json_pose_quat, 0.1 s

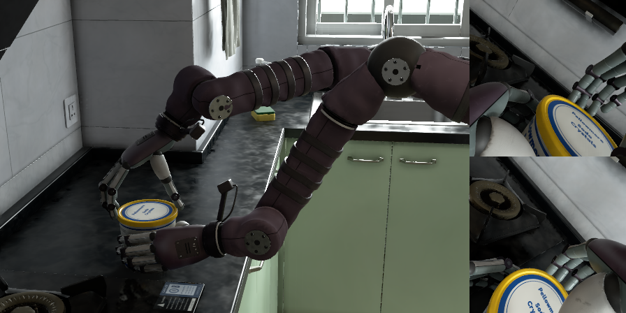R 837 83 116, 0 2 -100, 92 39 1, 111, tips 16 -23 138, 21 103 140, 4 104 140, -13 97 136, -27 99 121. L 832 90 63, 66 -68 -31, -72 -69 -1, 99, tips 15 19 139, 21 -96 141, 4 -95 141, -12 -94 137, -28 -93 121. Camera 494 1206 611, 14 -94 -32, -99 -15 -1
{"right": {"position": [0.837, 0.083, 0.116], "rotation": [0.006, -0.551, -0.834, -0.009], "gripper": 0.111, "thumb": [0.016, -0.023, 0.138], "index": [0.021, 0.103, 0.140], "middle": [0.004, 0.104, 0.140], "ring": [-0.013, 0.097, 0.136], "little": [-0.027, 0.099, 0.121]}, "left": {"position": [0.832, 0.090, 0.063], "rotation": [0.228, 0.744, -0.317, 0.542], "gripper": 0.099, "thumb": [0.015, 0.019, 0.139], "index": [0.021, -0.096, 0.141], "middle": [0.004, -0.095, 0.141], "ring": [-0.012, -0.094, 0.137], "little": [-0.028, -0.093, 0.121]}}

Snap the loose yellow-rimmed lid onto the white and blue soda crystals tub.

{"right": {"position": [0.837, 0.083, 0.114], "rotation": [0.005, -0.551, -0.835, -0.011], "gripper": 0.109, "thumb": [0.016, -0.024, 0.138], "index": [0.021, 0.104, 0.140], "middle": [0.004, 0.105, 0.140], "ring": [-0.013, 0.098, 0.136], "little": [-0.027, 0.100, 0.121]}, "left": {"position": [0.832, 0.091, 0.063], "rotation": [0.229, 0.744, -0.317, 0.542], "gripper": 0.097, "thumb": [0.015, 0.020, 0.139], "index": [0.021, -0.097, 0.141], "middle": [0.004, -0.096, 0.141], "ring": [-0.012, -0.095, 0.137], "little": [-0.028, -0.094, 0.121]}}
